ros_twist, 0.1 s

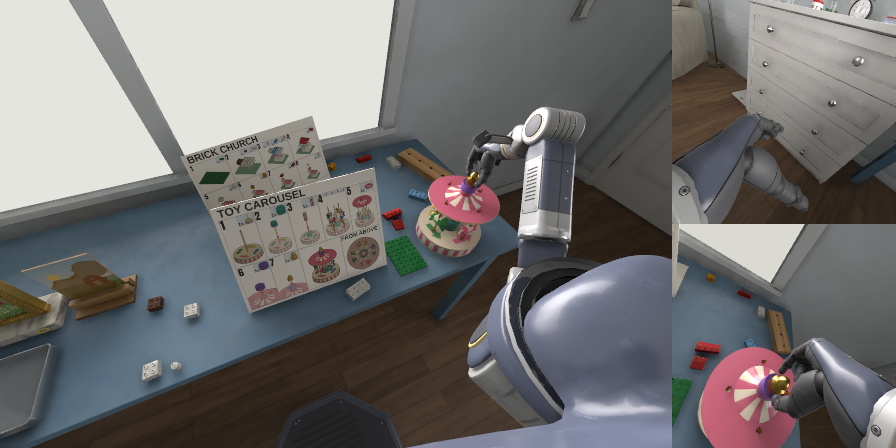R 476 -576 1005, 1 0 -100, 94 -35 1, 20, tips 11 21 125, 18 68 125, 6 45 69, -10 41 63, -21 40 56. L 45 438 629, 37 67 -64, 87 -49 0, 96, tips 15 12 123, 21 -106 124, 4 -106 125, -13 -107 122, -28 -104 102. Base. Head -22 50. Camera 103 -29 1464, 60 -24 -77, -37 -93 0

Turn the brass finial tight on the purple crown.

right_twist: {linear: {x: 0.000, y: 0.000, z: 0.000}, angular: {x: 0.00, y: 0.00, z: 0.00}}
right_gripper: {position: 0.011}
right_thumb: {thumb_x: -0.032, thumb_y: 0.037, thumb_z: 0.000}
right_index: {index_x: 0.035, index_y: -0.026, index_z: 0.000}
right_middle: {middle_x: 0.000, middle_y: 0.000, middle_z: 0.000}
right_ring: {ring_x: 0.000, ring_y: 0.000, ring_z: 0.000}
right_little: {little_x: 0.000, little_y: 0.000, little_z: 0.000}
left_twist: {linear: {x: 0.000, y: 0.000, z: 0.000}, angular: {x: 0.00, y: 0.00, z: 0.00}}
left_gripper: {position: 0.096}
left_thumb: {thumb_x: 0.000, thumb_y: 0.000, thumb_z: 0.000}
left_index: {index_x: 0.000, index_y: 0.000, index_z: 0.000}
left_middle: {middle_x: 0.000, middle_y: 0.000, middle_z: 0.000}
left_ring: {ring_x: 0.000, ring_y: 0.000, ring_z: 0.000}
left_little: {little_x: 0.000, little_y: 0.000, little_z: 0.000}
cmd_vel: {linear: {x: 0.000, y: 0.000}, angular: {z: 0.00}}
head: {pan: 0.00, tilt: 0.00}
